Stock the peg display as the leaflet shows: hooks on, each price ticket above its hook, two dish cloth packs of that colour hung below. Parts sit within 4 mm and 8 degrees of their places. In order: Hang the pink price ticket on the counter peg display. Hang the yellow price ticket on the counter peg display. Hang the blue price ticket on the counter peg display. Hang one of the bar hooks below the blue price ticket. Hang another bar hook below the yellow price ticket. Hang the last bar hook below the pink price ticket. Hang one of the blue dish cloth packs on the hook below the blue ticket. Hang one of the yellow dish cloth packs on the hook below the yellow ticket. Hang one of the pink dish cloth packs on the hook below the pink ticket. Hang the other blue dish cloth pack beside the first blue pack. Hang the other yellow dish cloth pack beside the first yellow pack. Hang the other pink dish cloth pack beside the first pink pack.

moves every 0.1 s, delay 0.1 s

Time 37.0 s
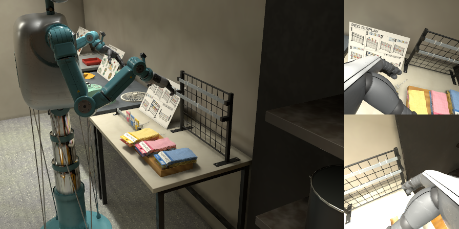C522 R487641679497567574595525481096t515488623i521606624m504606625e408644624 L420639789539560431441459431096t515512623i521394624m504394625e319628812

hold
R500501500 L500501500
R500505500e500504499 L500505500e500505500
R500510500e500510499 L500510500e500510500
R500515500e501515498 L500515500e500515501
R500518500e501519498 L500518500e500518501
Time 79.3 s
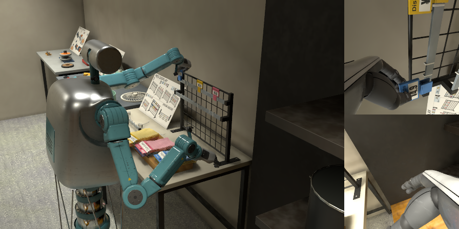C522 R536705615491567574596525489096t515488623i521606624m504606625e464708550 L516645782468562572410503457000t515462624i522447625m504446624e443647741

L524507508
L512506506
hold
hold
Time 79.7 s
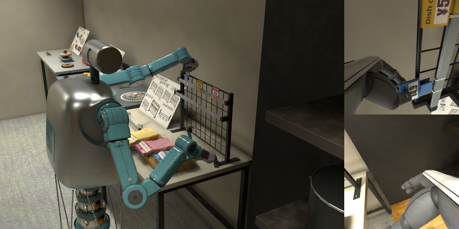C522 R536705615491567574596525489096t515488623i521606624m504606625e464708550 L524646784468561572410503457000t515462624i522447625m504446624e451641733

L500501501500500500500
hold
hold
L498502500502500501500
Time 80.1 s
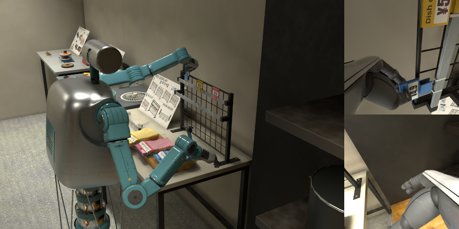C522 R536705615491567574596525489096t515488623i521606624m504606625e464708550 L524646784468561572410503457000t515462624i522447625m504446624e451641733

L497504500504500502500
L498505500503500502500
L499505500
L499504500
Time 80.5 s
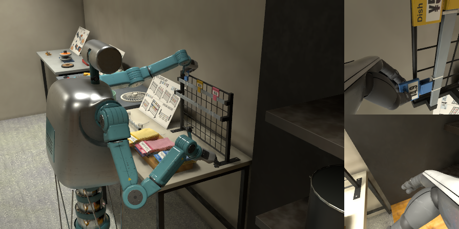C522 R536705615491567574596525490096t515488623i521606624m504606625e464708550 L524648784467558574410503457000t515462624i522447625m504446624e450643733

L499505500501500500500
L500506500
L500506500
L500504500500500499500
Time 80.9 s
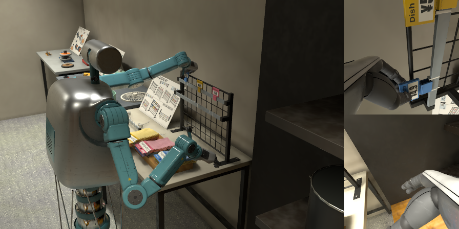C522 R536705615491567574596525490096t515488623i521606624m504606625e464708550 L523650784467557575410503457000t515462624i522447625m504446624e450645734

hold
hold
hold
L500504500t502485495i498511496m500507497
L500508500m500507496
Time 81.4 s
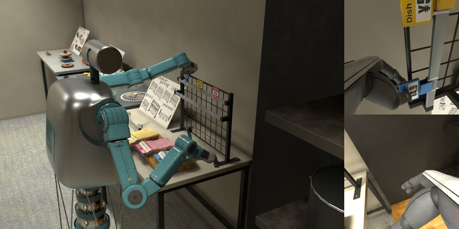C522 R536705615491567574596525490096t515488623i521606624m504606625e464708550 L523651784467558575410504457000t515462624i522447625m504446624e449646734

L499511500500500499500t502484494i499512495
L499511500t502488496i500509497m500505498
L499507500t501496499i500503499m500501500
L500503500t500501500i499499500m500499500
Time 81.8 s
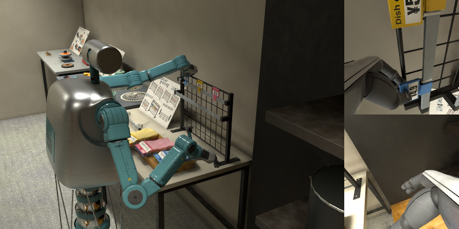C522 R536705615491567574596525490096t515488623i521606624m504606625e464708550 L523655784468558575410505457000t515462624i521447625m504447624e448649735

Lt500501500i499498500m500499500
Lt500502500i500498500m500498500
Lt500502500i500498500m500497500
Lt500504500i500497500m500496500
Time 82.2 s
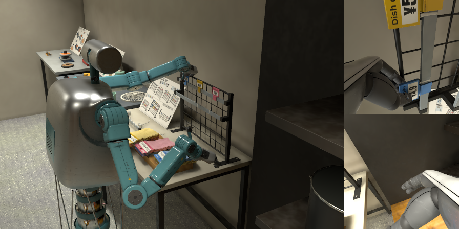C522 R536705615491567574596525490096t515488623i521606624m504606625e464708550 L523655784468558575410505457004t515464624i520445626m504445625e448649735

Lt500502500i500496500
Li500496500m500497501
hold
Li501496500
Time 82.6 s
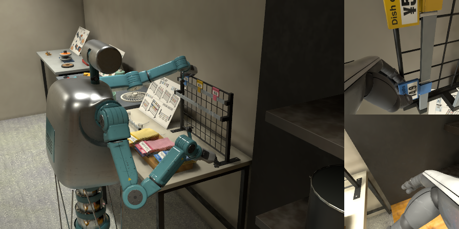C522 R536705615491567574596525490096t515488623i521606624m504606625e464708550 L523655784468558575410505457010t515466624i520442625m504440625e448649735

Li501496500m500499500
Li501495500
hold
Li500494502
Li500493502
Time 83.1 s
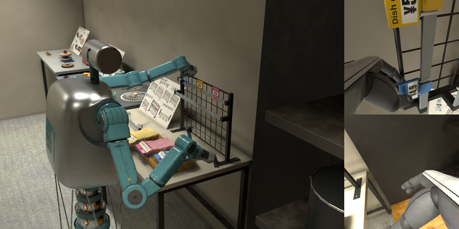C522 R536705615491567574596525490096t515488623i521606624m504606625e464708550 L523655784468558575410505457011t515466624i521442624m504440625e448649736

R501503500501497498500 L501495500
R503509500503491496500 L501483500i501493502
R503513500504487494500 L493474497500500499500e496487506
R503514499505486493500 L477471491500500497500t500501500i500501500
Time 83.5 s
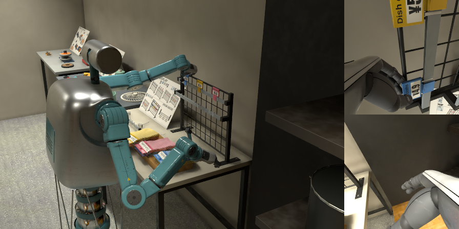C522 R536706615488566574597522496096t515488623i521606624m504606625e463708549 L523652784468558575410505458014t515466624i521436626m504439625e449647735

R502510500504490494500 L465481491498502494500i500504499
R501505500502495496500 L461497496495505489500
L460509501494506485500
R500500500500500500500 L460513503494506483500
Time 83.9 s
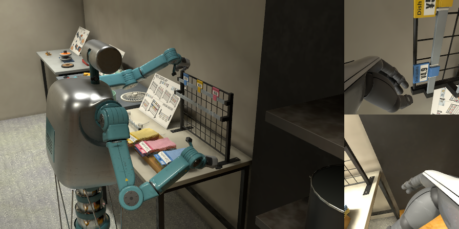C522 R537711615482563576598514511096t515488623i521606624m504606625e461707548 L511645781477563574409512461013t515467624i521438626m504439625e438651746

L460514503493506483500
L461515503493506484500
L461515503494506484500
L461515503494506483500e433516512
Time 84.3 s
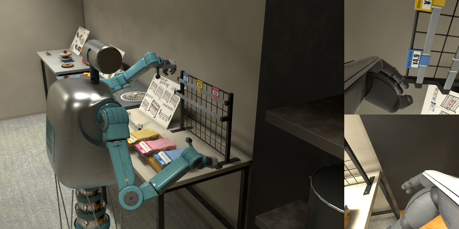C522 R537711615482563576598514511096t515488623i521606624m504606625e461707548 L496651781500572569411531468013t515467624i522439626m504439625e416663756

L461515504493506483500
L461515504493506483500e420497504
L465514503494505485500e423483500
L474510501496505489500e439478497
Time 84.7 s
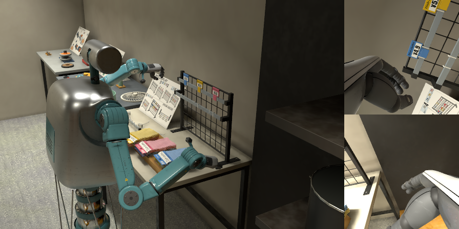C522 R537711615482563576598514511096t515488623i521606624m504606625e461707548 L480657783525575562418550472013t515467624i522439626m504439625e385667759

L481508500497504492500e456484494
L484508500496504493500e467500490
L480510501496504491500e471525481
L472513503495505488500e469548467
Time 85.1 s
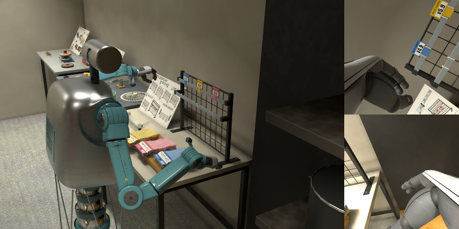C522 R537711615482563576598514511096t515488623i521606624m504606625e461707548 L472661782539573556424560474013t515467624i522439626m504439625e365662757

L464515505494505485500e464551456
L461516505494505484500
L461517505495506484500
L462517505495506484500
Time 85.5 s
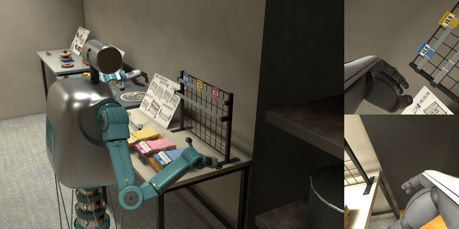C522 R537711615482563576598514511096t515488623i521606624m504606625e461707548 L459666783558567546436573475013t515467624i522439626m504439625e350680740

L467513504495505486500
L481507502497503492500
L495502501
hold
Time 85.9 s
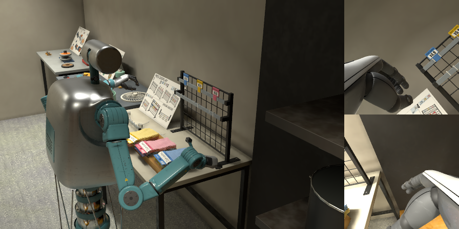C522 R537710615482563576598514511096t515488623i521606624m504606625e461707548 L447671784573557537449582474013t515467624i522439626m504439625e336677728

hold
hold
B501502501
B502506503
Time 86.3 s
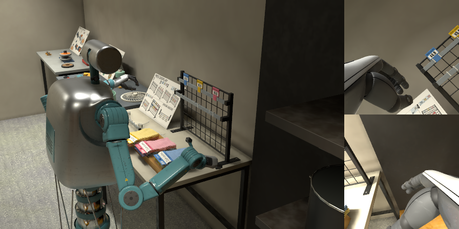C522 R537711615482563576598514511096t515488623i521606624m504606625e461707548 L447671784573557537449582474013t515467624i522439626m504439625e336676729

B504512506
B506518509
B508524512
B509529514
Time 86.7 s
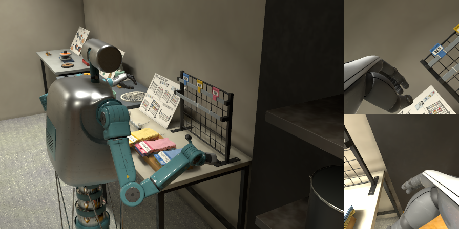C522 R536711624481563575598514513096t515488623i521606624m504606625e462707554 L442671791572557539449582473013t515467624i522439626m504439625e334676733

B510534516
B512539519
B513543522
B514547524
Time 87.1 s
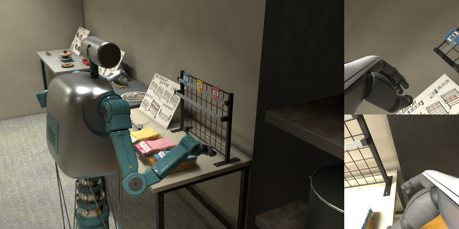C522 R533711648477563574597514519096t515488623i521606624m504606625e462707572 L430671809570557543451582470013t515467624i522439626m504439625e326676744

B516552525
B517555527
B517558528
B518561530
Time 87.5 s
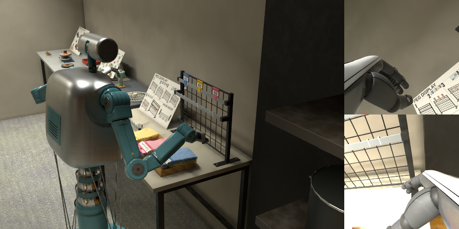C522 R526711683471563572595514526096t515488623i521606624m504606625e462707600 L411671835566558548453582466013t515467624i522439626m504439625e312676761

B519564531
B520566532
B520568533
B520569534
